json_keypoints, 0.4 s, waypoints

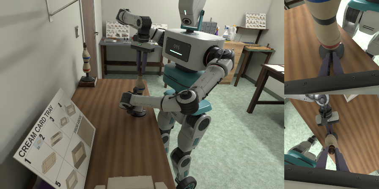R 325 -77 300, 0 0 -100, 41 -91 0, 24. L 357 -49 29, -49 -47 -74, -69 72 0, 11. Base. Camera 821 744 667, -47 -74 -48, -86 50 7
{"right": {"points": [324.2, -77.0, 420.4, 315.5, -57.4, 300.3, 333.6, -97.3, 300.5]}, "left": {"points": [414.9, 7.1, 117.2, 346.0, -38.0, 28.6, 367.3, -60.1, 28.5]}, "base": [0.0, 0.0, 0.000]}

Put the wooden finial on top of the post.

{"right": {"points": [325.3, -75.9, 416.9, 320.7, -66.9, 296.9, 329.0, -85.2, 296.9]}, "left": {"points": [414.1, 7.0, 112.8, 346.1, -38.1, 23.6, 367.1, -59.8, 23.6]}, "base": [-0.2, -0.1, 0.000]}
